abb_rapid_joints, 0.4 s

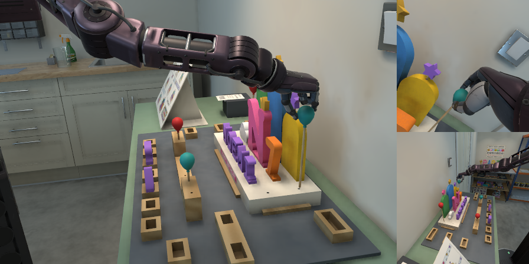R joints 18 53 4 43 87 -30 -35, 497 -611 238, 38 1 -93, 85 -41 34, 17, tips 13 18 104, 13 58 105, 5 38 53, -8 35 47, -18 35 43. Torso joints 928. Base. Camera -62 -1059 463, 51 79 -36, 83 -56 -6
MoveAbsJ [18.4,52.8,3.5,43.3,86.5,-29.9,-35.2], vmax, fine, tool0;
g_MoveTo 17.3;
Set_thumb [13.0,18.3,104.2];
Set_index [12.6,58.4,105.3];
Set_middle [5.2,37.9,52.8];
Set_ring [-8.0,35.2,46.8];
Set_little [-18.3,34.7,42.6];
Set_torso [927.9];
Set_base [0.0,0.0,0.0];

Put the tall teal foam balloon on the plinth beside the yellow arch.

MoveAbsJ [18.9,52.1,4.0,42.0,87.3,-30.0,-37.4], vmax, fine, tool0;
g_MoveTo 2.3;
Set_thumb [13.7,27.4,102.4];
Set_index [13.6,49.6,102.8];
Set_middle [5.2,37.4,53.2];
Set_ring [-8.1,35.3,46.7];
Set_little [-18.1,34.7,42.5];
